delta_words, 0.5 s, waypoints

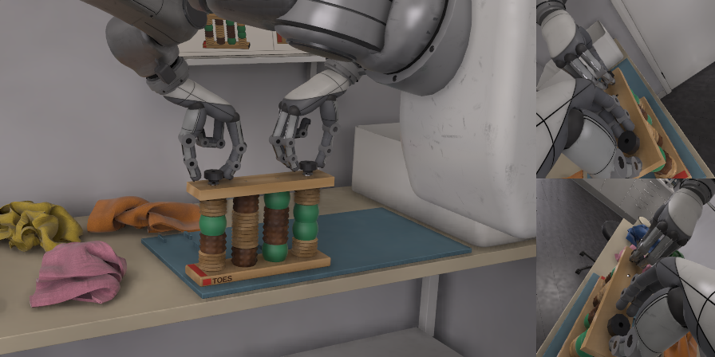R 72 301 1283, -1 100 1, -92 -1 -39, 34, tips 14 25 134, 26 75 135, 7 75 135, -11 43 71. L -78 303 1203, 0 100 -1, -88 -1 -48, 33, tips 15 -26 134, 25 -76 135, 7 -76 135, -11 -43 71. Base. Camera 1288, 1 25 97, 100 -3 0

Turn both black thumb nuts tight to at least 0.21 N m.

R right 4 down 2 away 1 ccw 34 tipright 1 close 1t500500500m500499500r500500500 L right 4 down 1 ccw 32t499500500i500500500m500500500r500500500 B500500500
